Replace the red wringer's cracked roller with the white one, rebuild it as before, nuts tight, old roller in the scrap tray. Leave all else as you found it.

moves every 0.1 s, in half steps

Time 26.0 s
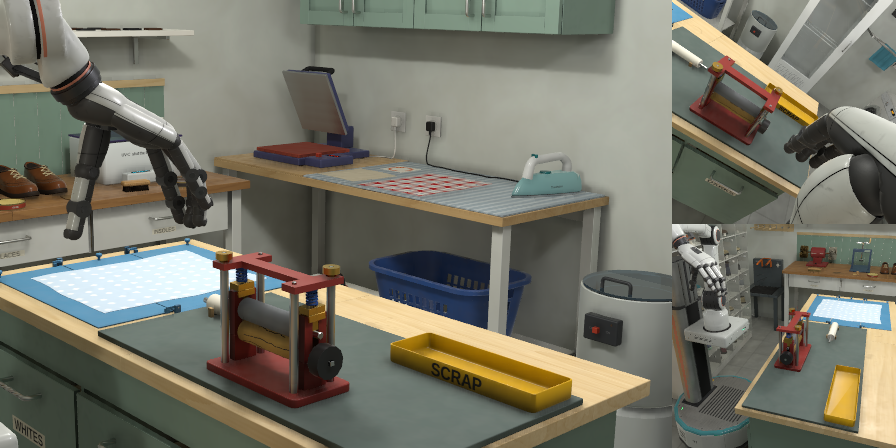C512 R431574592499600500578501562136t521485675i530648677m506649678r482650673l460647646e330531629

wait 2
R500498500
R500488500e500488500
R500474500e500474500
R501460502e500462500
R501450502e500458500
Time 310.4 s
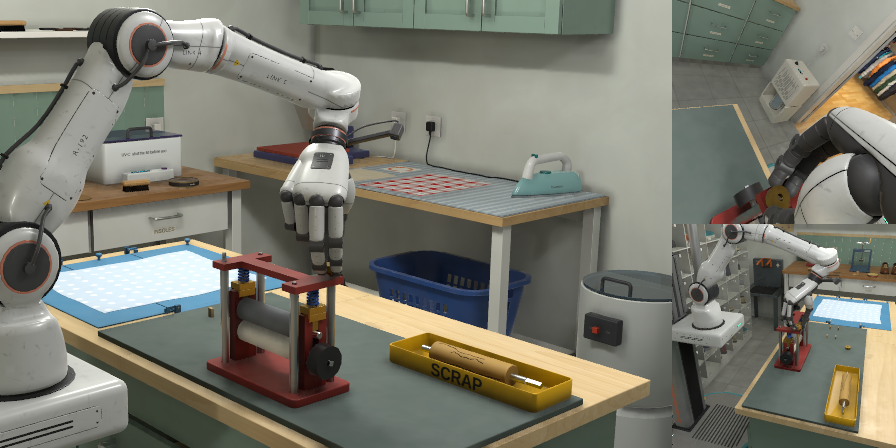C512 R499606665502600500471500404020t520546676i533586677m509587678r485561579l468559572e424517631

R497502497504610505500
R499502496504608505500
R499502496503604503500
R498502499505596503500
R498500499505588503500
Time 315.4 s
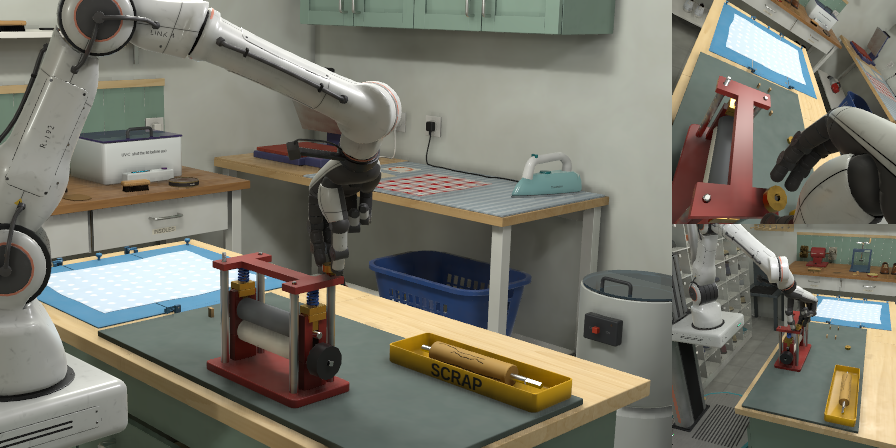C512 R498605665502600501464500593037t521537677i533595678m509596678r486557594l470555585e418507606

R500502500499398502500
R500502500497412503500
R500502500497434503500
R499500498497462503500
hold
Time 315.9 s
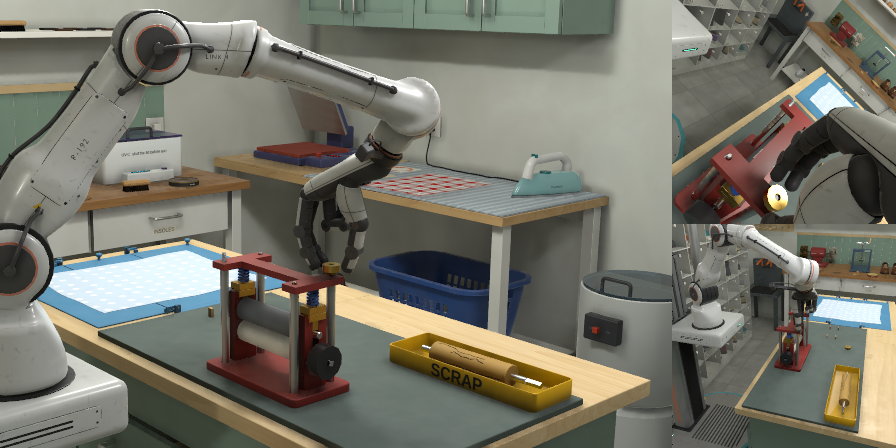C512 R499605665501600501417500555037t521537677i533595678m509596678r486557594l470555585e435517615

hold
R498500499
R498500499500500500500
hold
Rt501504500i500496500m500496500
Rt501510500i500490500m500490500
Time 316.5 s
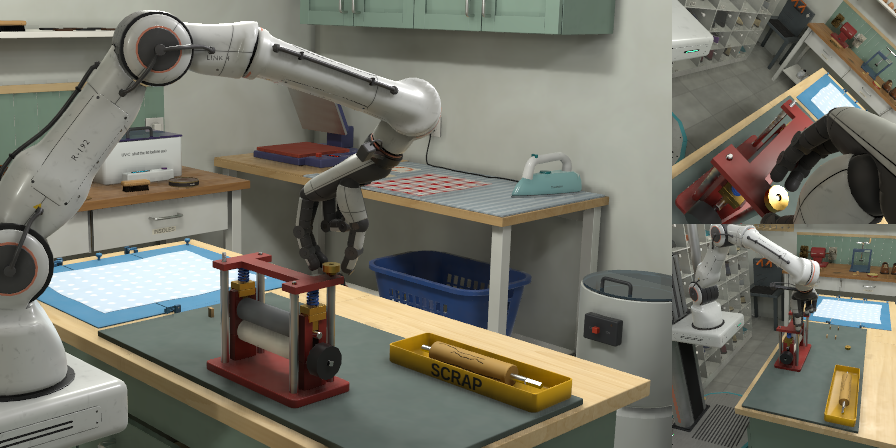C512 R498605665500600500417500555035t521538677i533594678m509595678r486557594l470555585e435517615

Rt500512500i500488500m500488500
Rt500501500i500499500m501500500
Rt500505498i500498498m500499498r500500498l500501498
Rt501512496i499496498m500496497r500500496l501500496
Rt501516495i499492498m499492497r500500496l501501496
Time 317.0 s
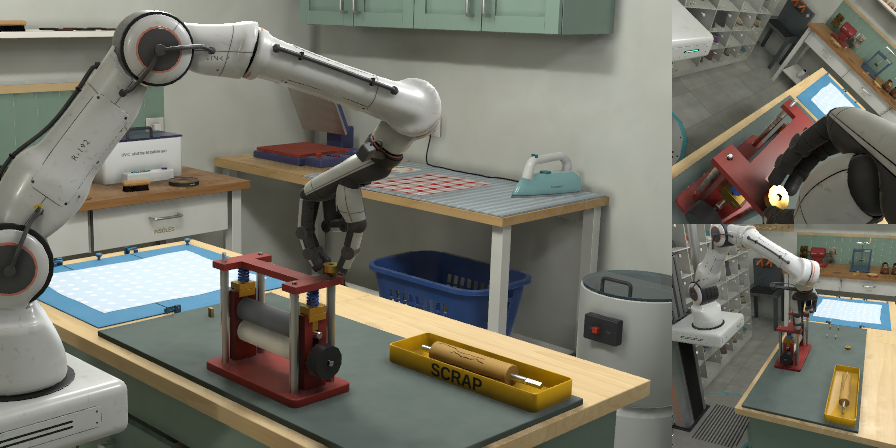C512 R498605665500600500417500555022t522545676i534588678m509589677r486557592l470556583e435517615

Ri499493498r500500496l501501496
R498498501500504500500t501515496i499492498m500492498r500500496l501501496
R498498499500514500500r500501496
R498498499500528500500r500501496l500501497
R498498499500548500500m499492497r500501496l500501497
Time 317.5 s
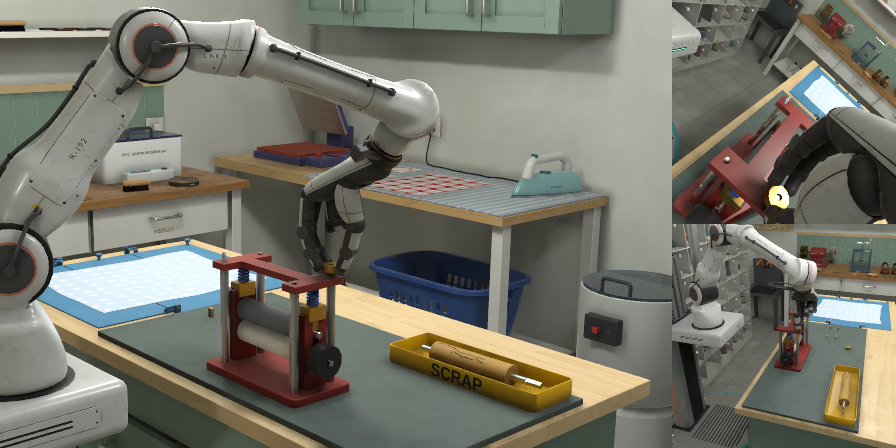C512 R498605665500600500423500564020t521546676i534586678m509588678r486558585l470557577e434516613

R498498499502566499500
R498498499501584498500r499501496l500501497
R499496498501596498500
R499496498501602498500
R499496498501596498500m500493497r500502499l500501499
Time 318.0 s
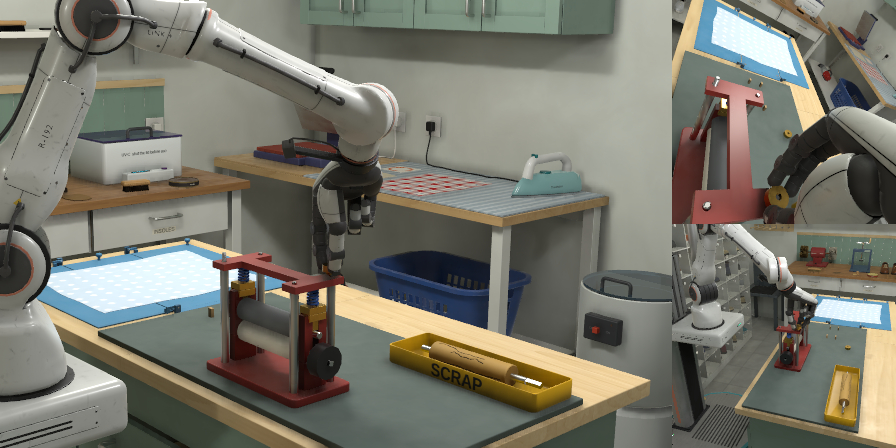C512 R498606665498600499491501600020t521546676i534586678m508587677r486558580l469559573e415506605

R498496499501586496500
R498496499501576496500
R499496498501566496500r499502499
R500496500501556496500
R499496498499548498500
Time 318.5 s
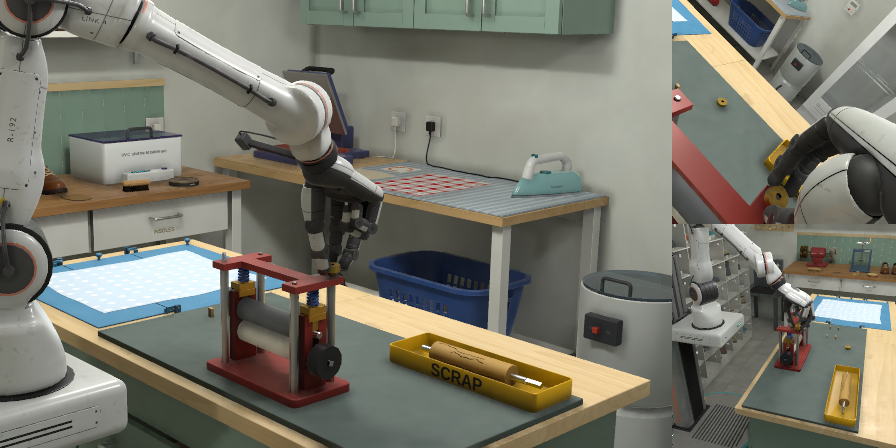C512 R498606665499600500557500582020t521546676i534586678m508587677r485561579l469560572e395501601

R499496498499542498500
R500496500499542498500
R500496500499540498500
R500496500499536498500
R500496500499534498500
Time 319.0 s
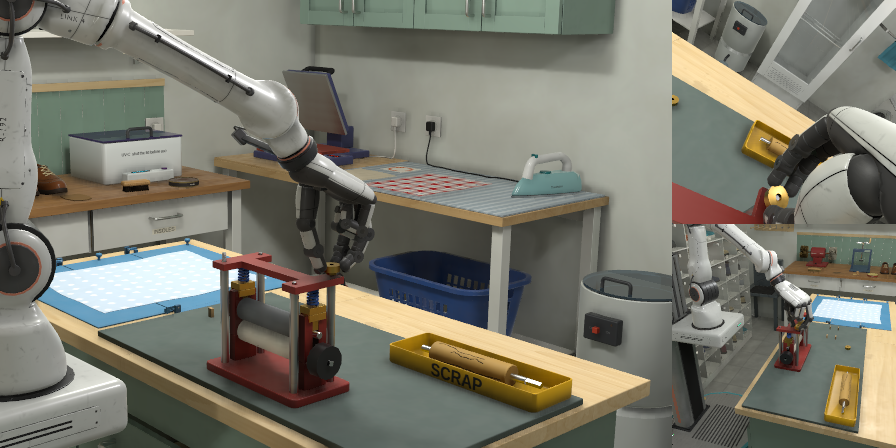C512 R498606665500600501584500555020t521546676i534586678m508587677r485561579l469560572e389501599

R500496500500534500500
R500496500498536501500t503515495i498492497
R500496500498538501500
R500496500500540500500
R499496498500546500500
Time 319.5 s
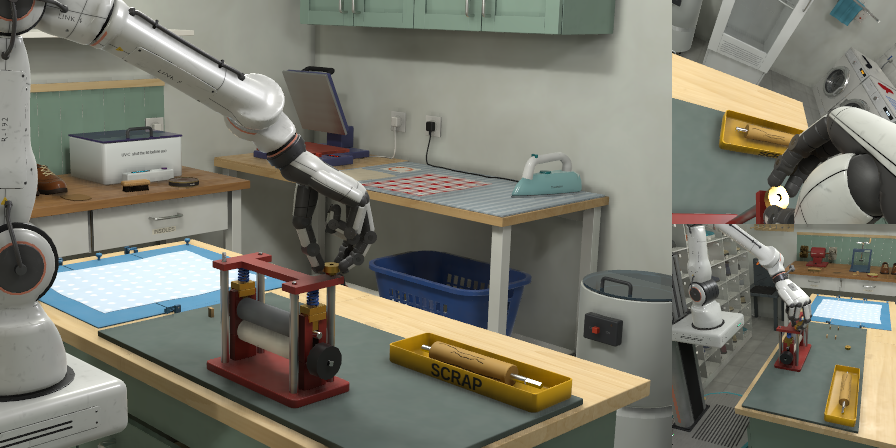C512 R498606665500600501597500524020t521546676i534586678m508587677r485561579l469560572e389501599

R499498498498552501500
R500498500498562501500
R500498500498580501500
R500498500499592502500
R500498500499598502500
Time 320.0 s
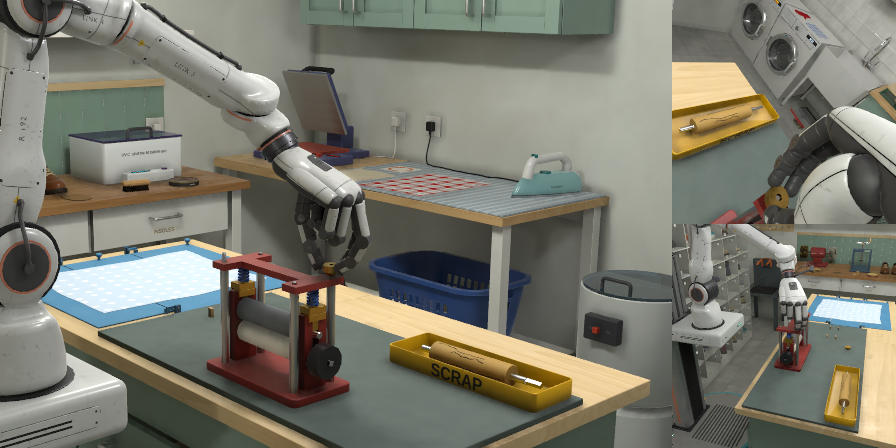C512 R498606665500600502592500460020t521546676i534586678m508587677r485561579l469560572e397502607

R499498498497600503500
R499498498497604503500
R499498498499608504500
R499498498499608504500
R499500498499610504500
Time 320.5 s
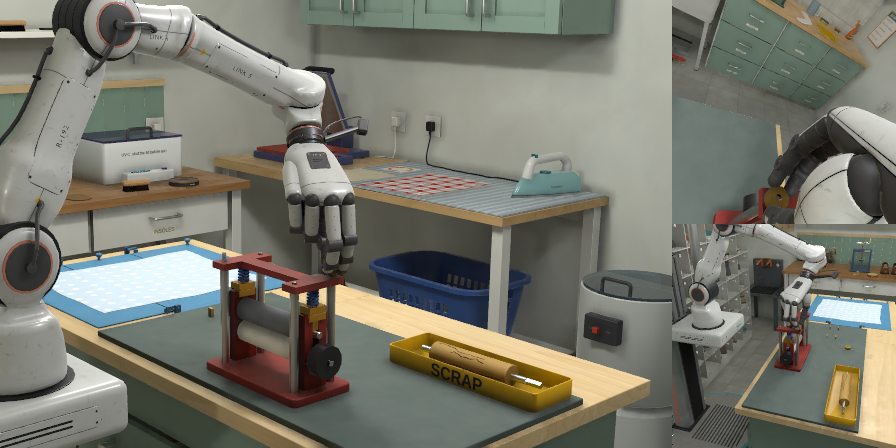C512 R498605665502600501518500402020t521546676i534586677m508587677r485561579l469560572e416511627

R499500496499612504500
R499498496501610504500
R499500496501610504500t504516496
R497500497503608503500
R497498497503604503500
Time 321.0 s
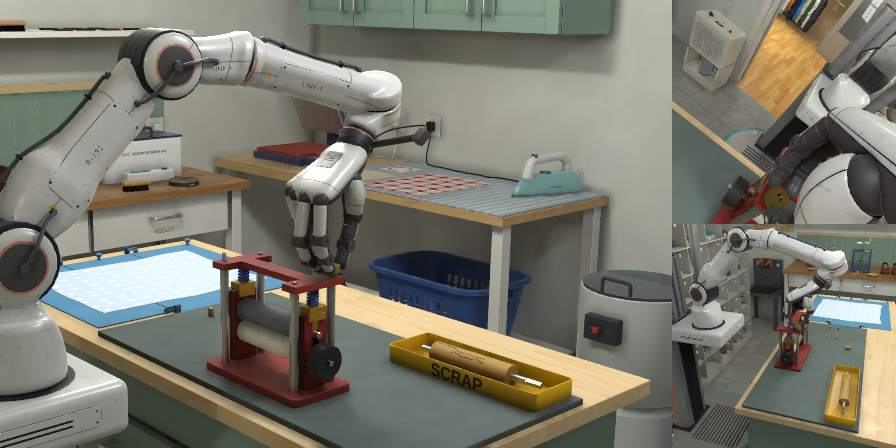C512 R499605665502600499425501434020t521546676i534586677m508587677r485561579l469560572e436525632

R497498497505596503500
R498498499505582503500
R498498499505568503500
R498498499505544503500
R498496499505520503500
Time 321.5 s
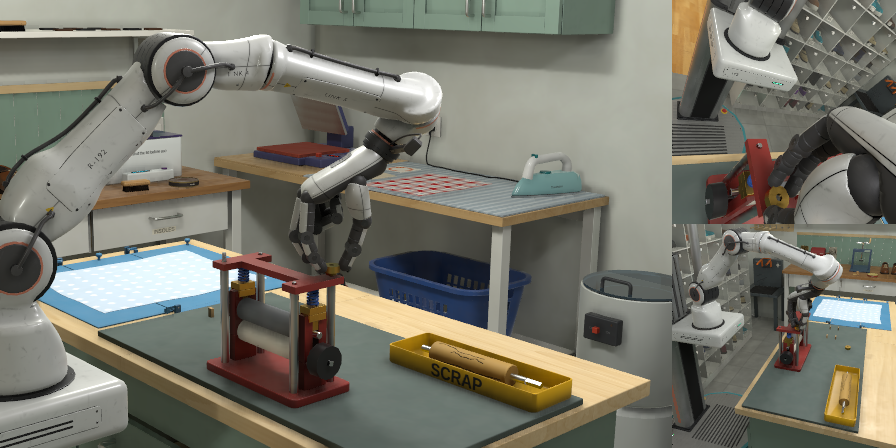C512 R499606665501600499400501497019t521546676i534586677m508587677r485561579l469560572e441525625

hold
hold
R498498499502496499500t503511497i499495498m500495498
R498498499500490500500t501503499i500498499m500499499
R498498499500480500500t500499500i500501500m500501500
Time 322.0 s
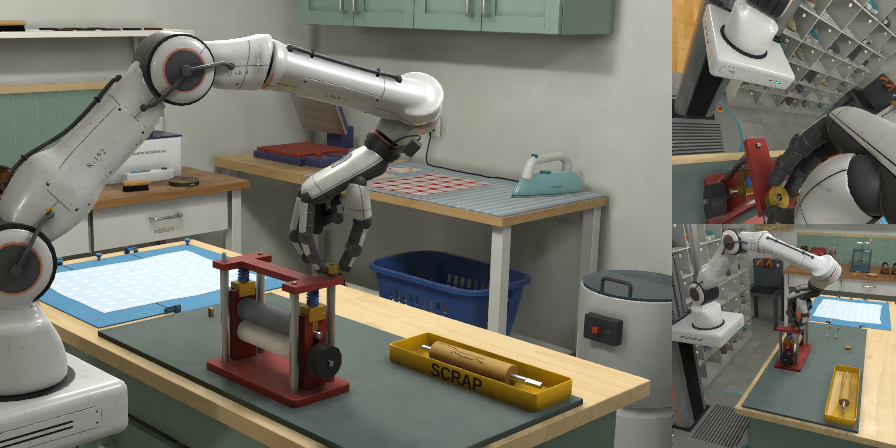C512 R499605665500600500400500495020t521546676i534587677m508588677r485561579l469560572e441525625

R498498499501466502500t500499500i500501500m500501500
R498498499500450500500t500498500i500502500m500502500
R496498501500434500500t500498500i500502500m500502500
R494498502500416500500t499494500i500506500m500506500r500499502l500499502
R496498501498400499500t500494500i500506500r500498506l501497504
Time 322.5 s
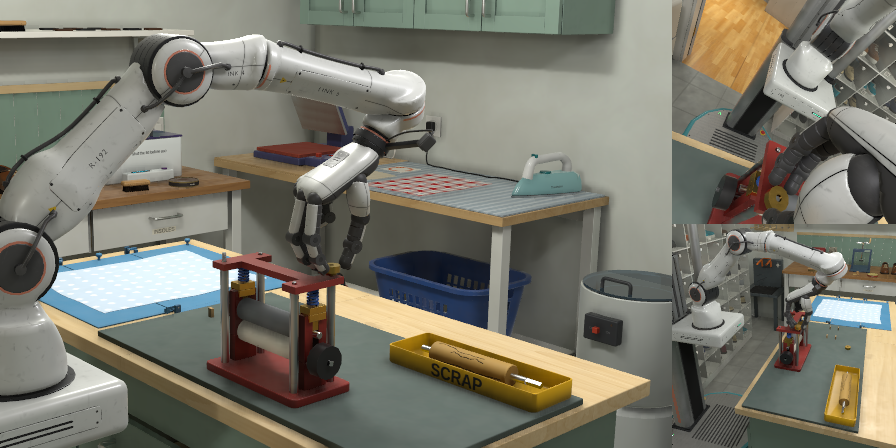C512 R499605665500600502416501445029t521541676i534591677m508592677r485561580l468559573e438525630

R496498501498394499500t500496500m501504500r501495507l501497508
R496498501498394499500r500498508l501499504
R496496499498392499500r500500505l501500502
R496496499498394499500r500501505l501500502
R496496499499392498500r500500503
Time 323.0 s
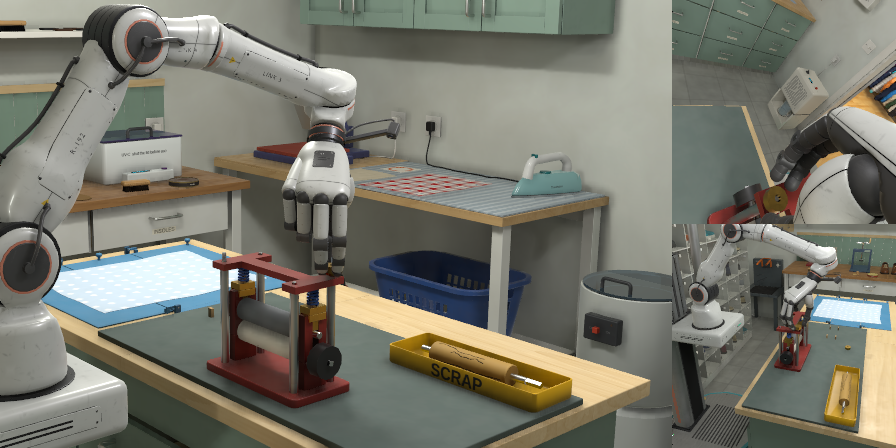C512 R498605665499600500501500400037t521537676i534595677m509596677r486558590l469557580e421514629

R498498499499392498500r500500503l500500502
R498496499501394498500r500499502l500500502
R496496499501398498500l500500502
R495496497501398496500l501500502
R495498497503402497500l501499502
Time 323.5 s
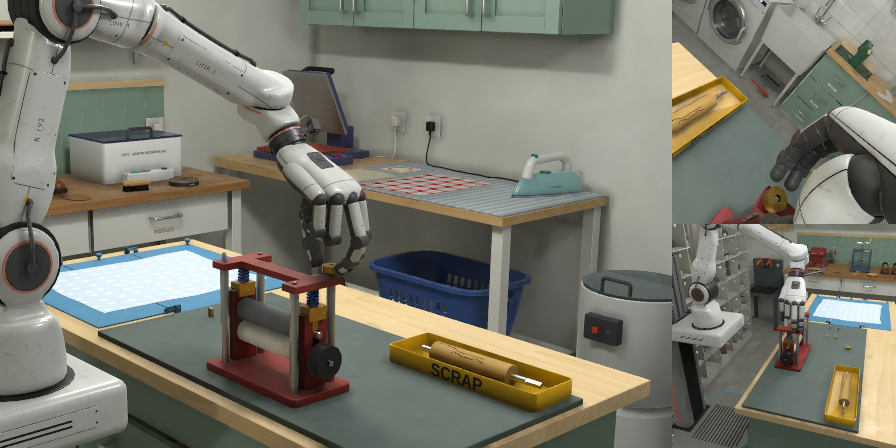C512 R498605665499600499584500446037t521537676i534595677m509596677r486557594l469556583e401503611

R498498499503412497500
R499496496503424497500
R499496496503434497500
R499496498504442499500
R499498498502450499500
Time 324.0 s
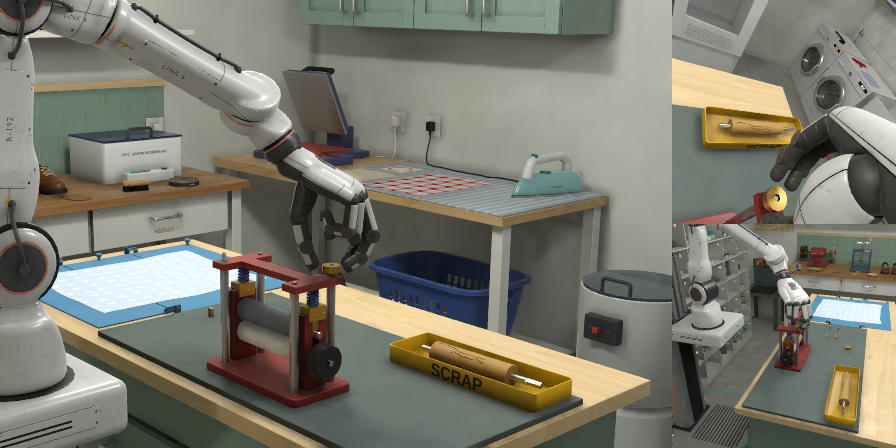C512 R498605665499600499599501513037t521537676i534595677m509596677r486557594l470555585e390501600

R501498498502454499500
R501498498504460499500
R501498498504464499500
R499498496502466499500
R499498498502466499500
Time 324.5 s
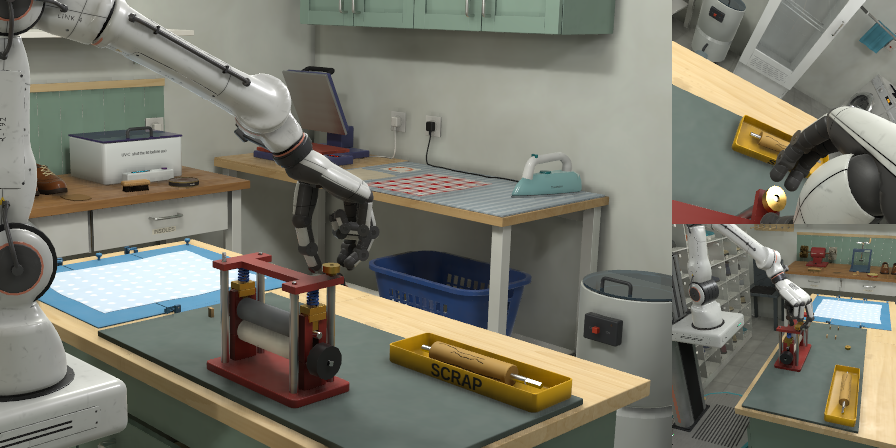C512 R498605665500600499587500549037t521537676i534595677m509596677r486557594l470555585e389500598

R499500498502464499500
R501500498502464501500
R502498499502462501500
R502498499502458499500
R499500498502452501500
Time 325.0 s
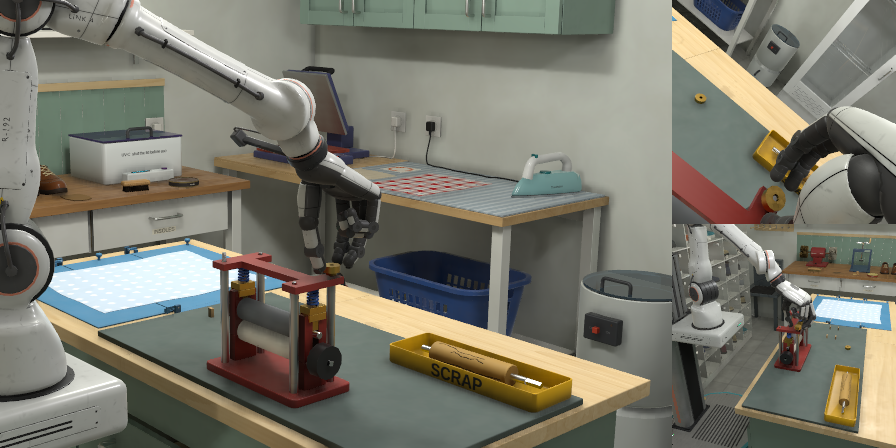C512 R498605665501600499564500577037t521537676i534595677m509596677r486557594l470555585e393501600

R500498500502446501500
R502500499502438501500
R500500500501428502500
R499502498501420502500
R500502500501410502500
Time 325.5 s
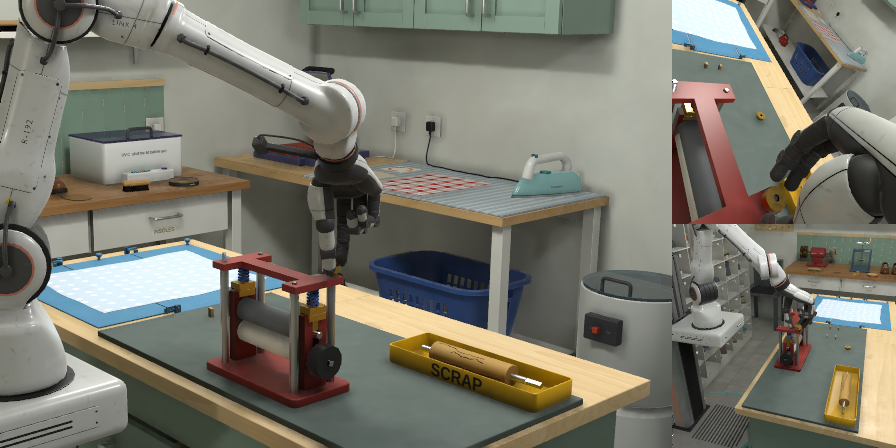C512 R498605665501600500506500600037t521537676i534595677m509596677r486557594l470555585e408503604

R502502499501402502500
R500502500499398504500
R498504501499400504500
R498504501499418504500
R498502501497438503500
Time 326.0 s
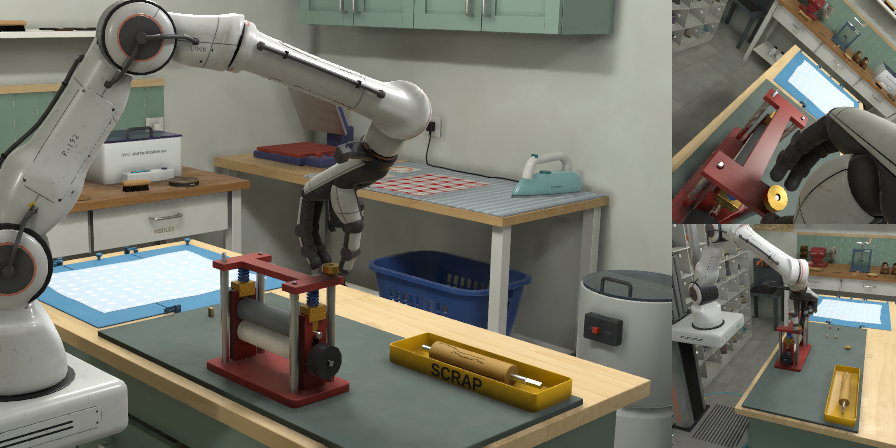C512 R498605665501600502426500567037t521537676i534595677m509596677r486557594l470555585e432514612

R498500499497466503500
R498500499497488503500
hold
hold
hold
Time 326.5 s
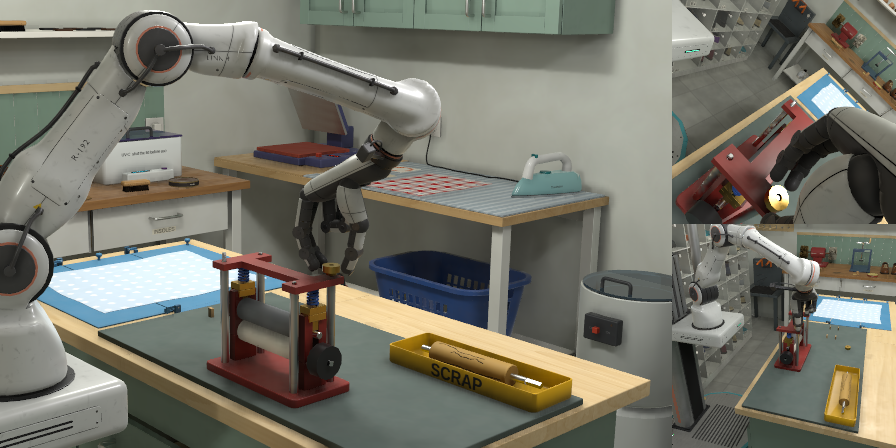C512 R498606665500600500417500555037t521537676i534595677m509596677r486557594l470555585e435517615

hold
Rt500504500i500497500m500496500
Rt500510500i500491500m500490500
Rt500511500i500490500m500489500
Rt500503500i500497500m500498500
Rt501504499i499501500m500500499r500501499l500500499
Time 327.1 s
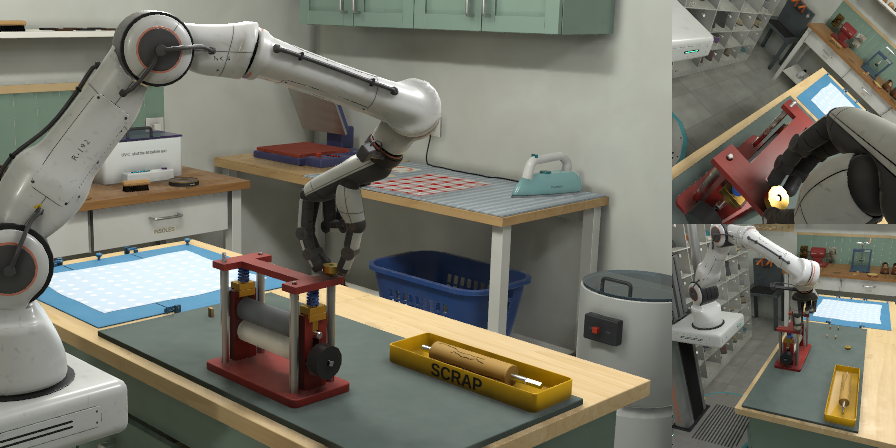C512 R498606665500600500417500555023t521544677i534587678m509588678r486557594l470555585e435517615

Rt501511496i499499498m499496497r500500496l501500496
Rt502515495i499495498m499493497r500500496
Rr500500496l501501496
R498496501500504500500t501514496i499493499m500492497r500500496l501501496
R498496501500516500500t500509498i499496499m500494498r500500496
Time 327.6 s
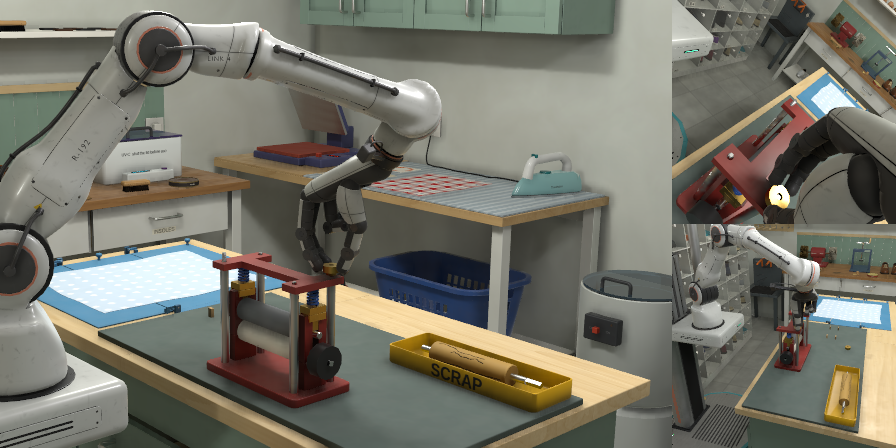C512 R498606665500600500417500556021t522546676i534587677m509588677r486557588l470556579e435517615

R498496499500532500500r500501496l500501497
R498496499502550499500i499497499r500501496l500501497
R498496499502568499500t501511497i499496499r500501496l500501497
R498494499501586498500t501513496i499495499m500493498r499501496l500501497
R498494499501598498500t501515496i499494499
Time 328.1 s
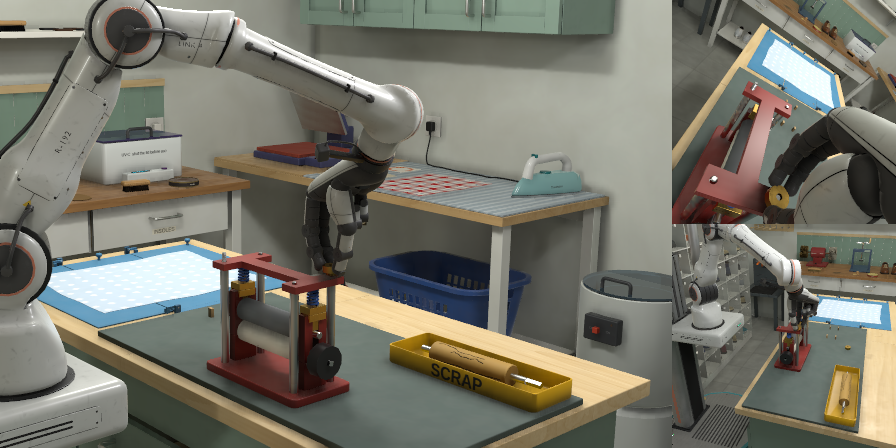C512 R498606665499600499457500590021t522546676i533587677m509588677r486558582l470558574e424510608

R498494499501600498500m500492497r499502498l500501498
R499496498501594498500t500516496i499493498m499491497l500501499
R499496498501582496500r500502499
R499494498501574496500
R499494498501566496500
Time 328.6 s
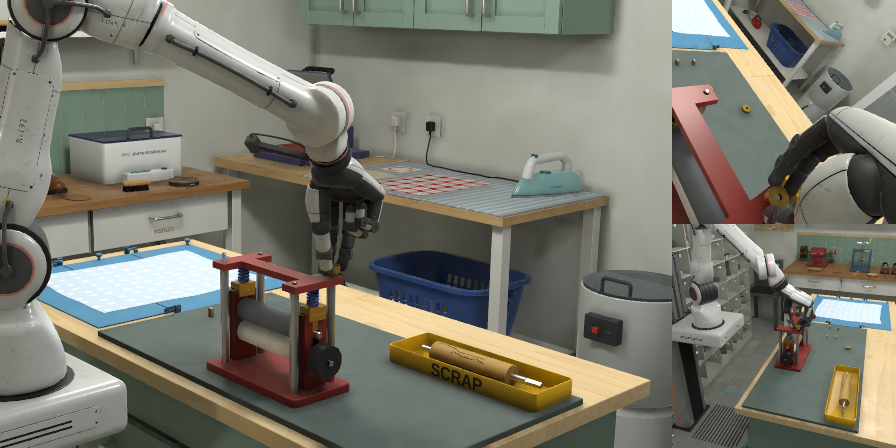C512 R498606665498600500539501592020t521546676i533587678m509588678r486560580l469559572e401502602

R500496500501556496500
R502496499499550496500
R501496498499544498500
R501496498499540498500
R501496498499536498500
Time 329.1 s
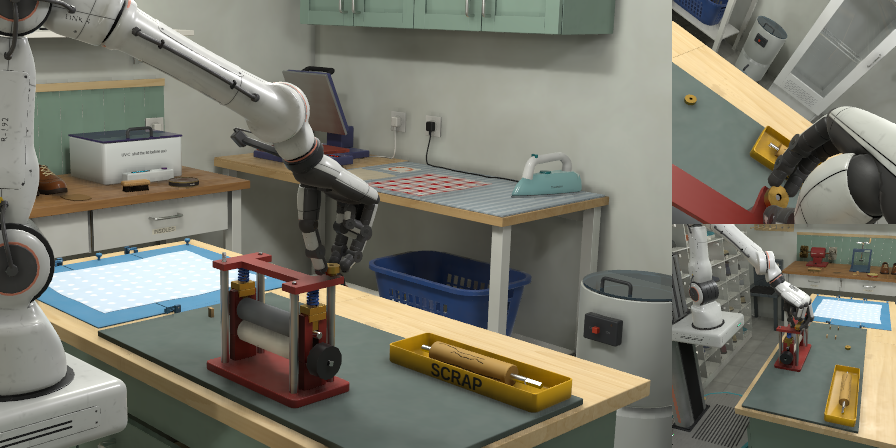C512 R498606665499600501576500565020t521546676i534587678m508588678r486560580l469559572e391501599

R502496499498536499500
R500496500498534501500
R499496498500534500500
R501496498500536500500
R499496498498538499500
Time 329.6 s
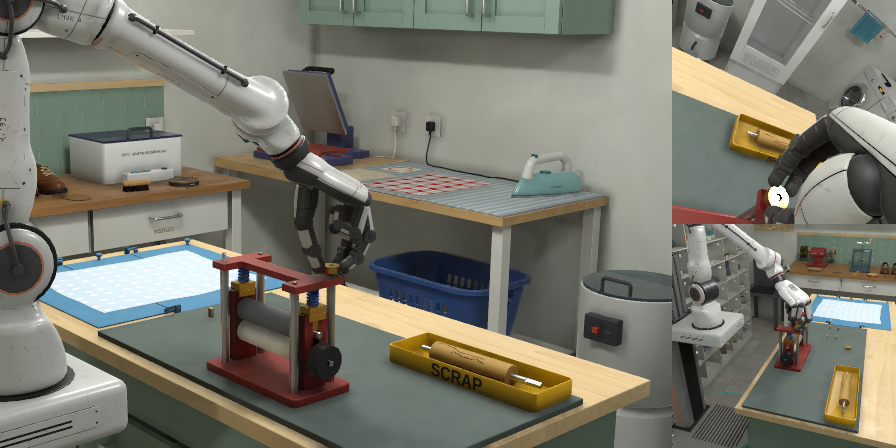C512 R498606665499600501593500537020t521546676i534586678m508588678r486560580l469559572e388500598

R499496498498540501500
R499498498498546501500
R499498498498552501500
R499498498500564500500
R499498498500580500500
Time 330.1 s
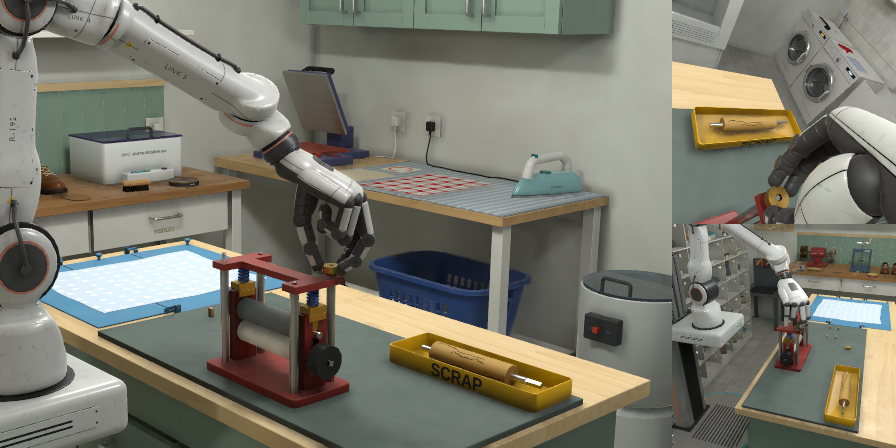C512 R498606665500600501600501490020t520546676i534586678m508588678r486560580l469559572e392501602

R499498498498590501500
R499498498496594501500
R499500498497598503500
R499500498499602502500
R499500498499608504500
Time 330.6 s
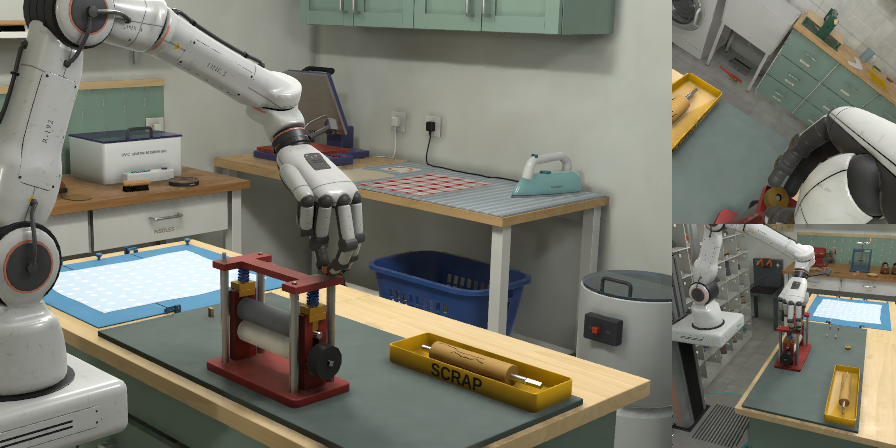C512 R498605665501600501553500415020t520546676i534586678m508588678r486560580l469559572e408506620

R499500496499608504500
R499500496499610504500
R499500496501606504500
R499502496501608504500
R499500496503608503500
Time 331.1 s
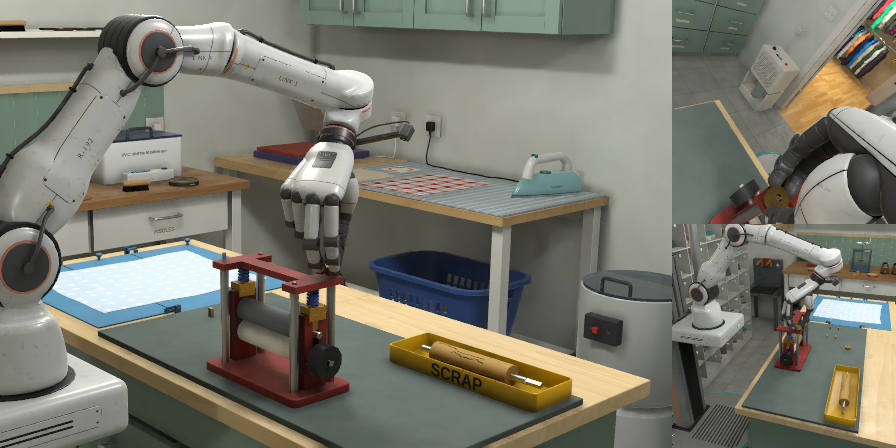C512 R499605665502600499456500410020t520546676i533586677m508588678r486560580l469559572e430521633

R499500496503608503500
R497500497503602503500
R497500497505596503500
R497500497505582503500
R498498499505566503500
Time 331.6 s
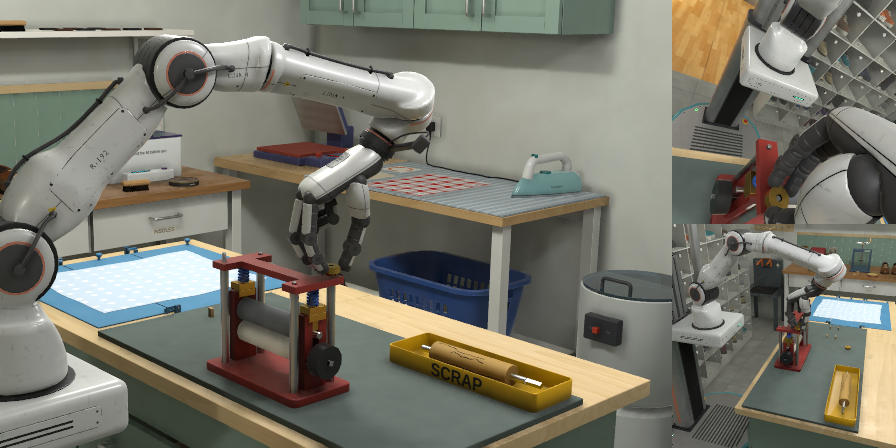C512 R499606665501600498402500480020t520546676i533586677m508588678r486560580l469559572e441526627

R498498499504542501500t502516495i499496499r499501499
hold
hold
R498498501504496499500t502514496m500492497
R498498501504490499500t501507498i500498499m500496498
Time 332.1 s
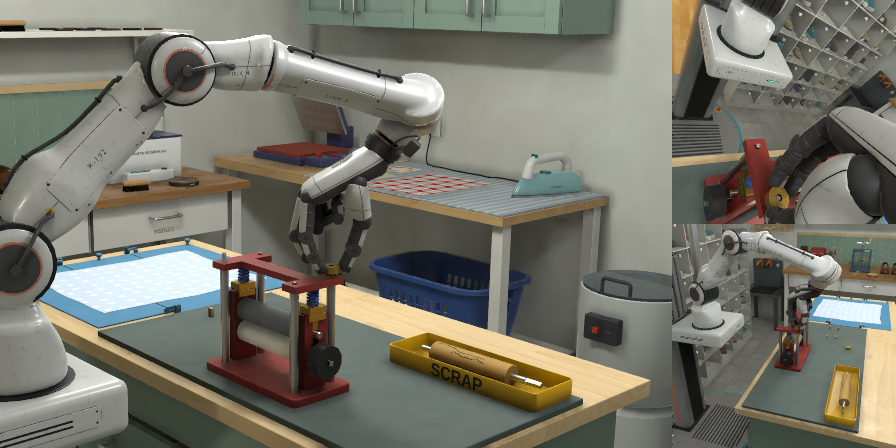C512 R499606665500600499400500498020t520546676i533586678m508588678r485561579l469559572e441525624

R498498499502478499500t500499500i500500499m500501500
R498498499500466500500i500501500
R498498501500450500500t499499500i500502500m500502500
R498498501500434500500t499499500i500502500m500502500
R498500501500416500500t499497500i500504500m500504500
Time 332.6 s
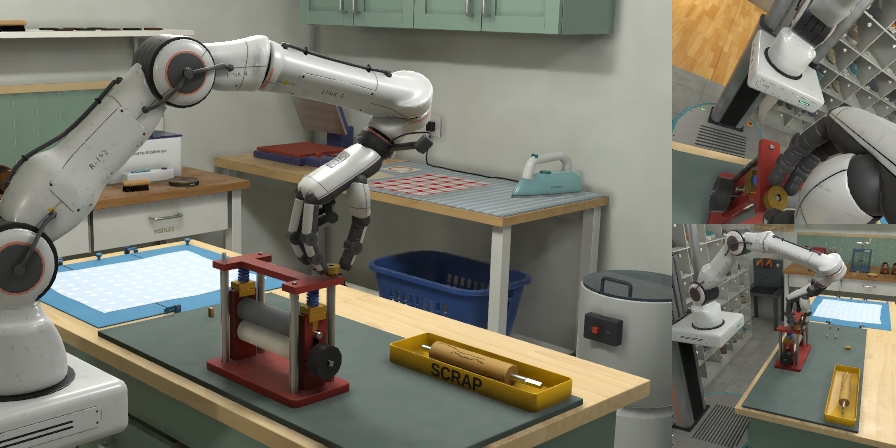C512 R499605665500600501408501460025t520543677i534589677m508590678r485561579l469559572e440526629

R498500499498400501500t500494500i500507500m500506500r500498506l501498505
R496498499498392499500t501495500r500498505l500498504
R496496499498394499500r500498510l501497508
R498496499499390498500t501499500l500500505
R499496498499392498500i500500501r500500505l500501504
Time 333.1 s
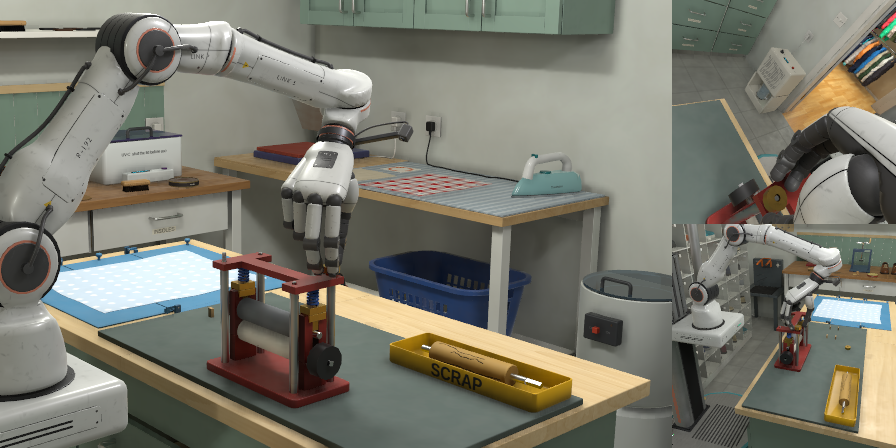C512 R498605665499600501481501402037t521538677i534596677m508596678r485558589l469556580e425517631

R498496499499392498500r500500503l501500502
R498496499499392496500r500500503l501500502
R498496499499394496500
R498496499501398498500r500499502l501499501
R497496497501400498500
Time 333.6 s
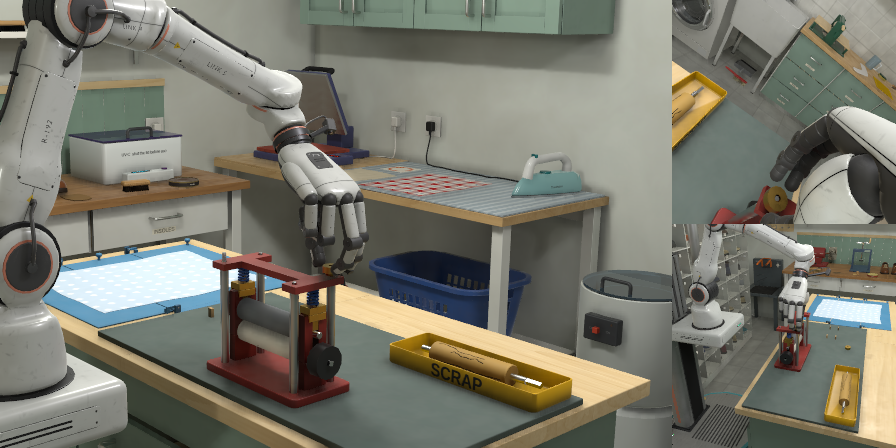C512 R498605665499600500572500431037t521537677i534596678m508596678r486558593l469557583e404504615

R497496497501402498500l501499501
R497496497501412498500
R499498496503424497500
R499498496504432499500l500500501
R499496496504440499500
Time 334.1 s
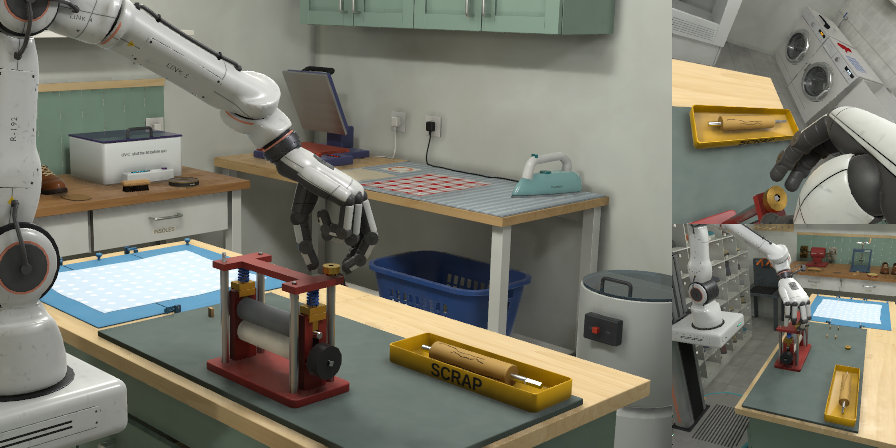C512 R498605665499600499600501503037t521537677i534596678m508596678r486557594l470556584e391501601

R501496498503448497500
R501498498503456497500
R501498498504460499500
R501498496502464499500
R501498498502464499500
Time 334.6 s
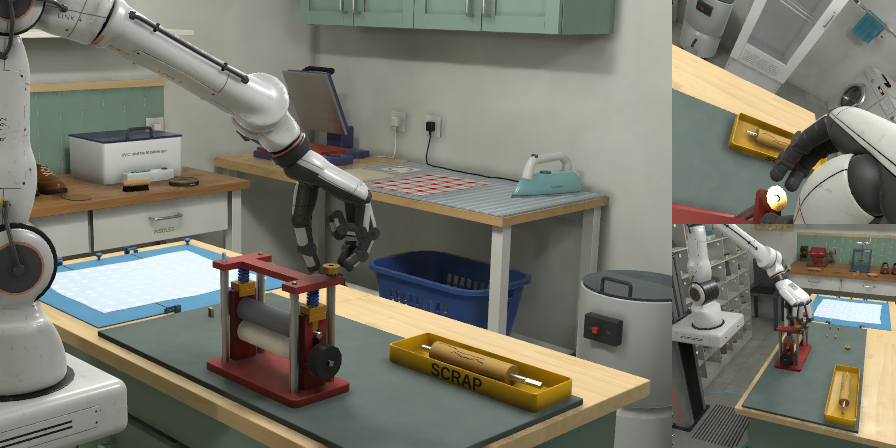C512 R498605665500600499590501544037t521537677i534596678m508596678r486557594l469556585e388500598

R501498498502466499500
R501498498502466499500
R501498498502464499500
R501498498502462499500
R501498498502460499500
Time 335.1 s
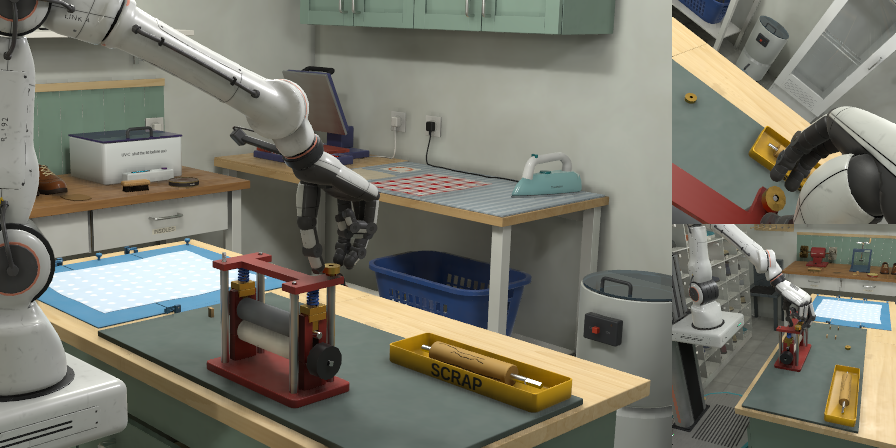C512 R498605665500600499570500571037t521537677i534596678m508596678r486557594l469556585e391501599

R501500498502452501500
R502500499502446501500
R501500498501438502500
R499500498500428500500
R501502498500418500500
